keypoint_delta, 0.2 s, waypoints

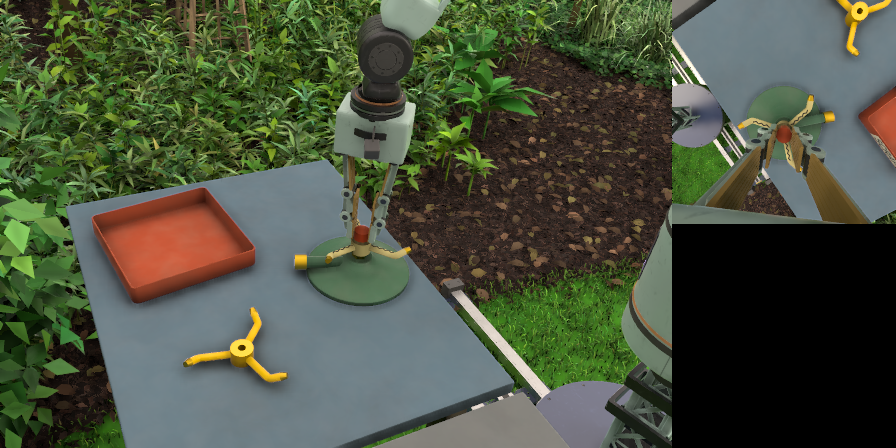R 102 725 987, 0 100 0, -97 0 25, 27. Base. Camera 833, 4 59 81, 100 -7 0

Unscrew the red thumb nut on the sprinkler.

R501500500474500514526500486 B500500500
